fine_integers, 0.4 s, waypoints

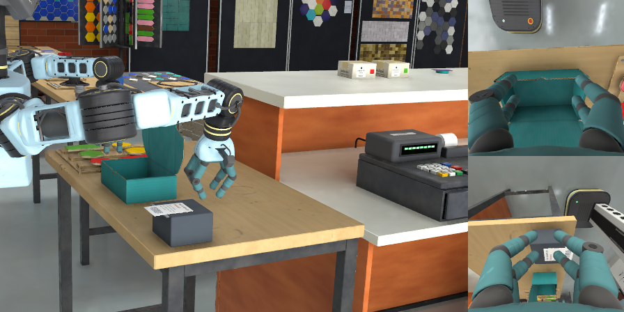R 468 -290 144, 0 26 -97, -100 0 0, 24, tips 19 -20 131, 19 20 131, -19 20 131, -19 -20 131. L 386 261 125, 0 0 -100, 0 100 0, 87, tips 19 52 131, 19 -51 131, -19 -52 131, -19 52 131. Base. Camera -119 -1661 581, 41 88 -24, 91 -42 4
46792,-28958,14362,-20866,20768,2764,2352,1858,-2010,13109,1857,1962,13122,-1857,1968,13123,-1857,-1959,13122,38622,26123,12475,17,-31404,-52,8714,1857,5186,13098,1857,-5148,13096,-1857,-5150,13096,-1857,5194,13105,0,0,0

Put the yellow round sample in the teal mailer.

46815,-28841,14383,-20867,20770,2763,2386,1858,-2023,13113,1857,1987,13129,-1857,1989,13129,-1857,-1984,13129,38643,26243,12430,21,-31399,-35,8802,1857,5186,13144,1857,-5183,13091,-1857,-5183,13091,-1857,5177,13093,2381,11492,270
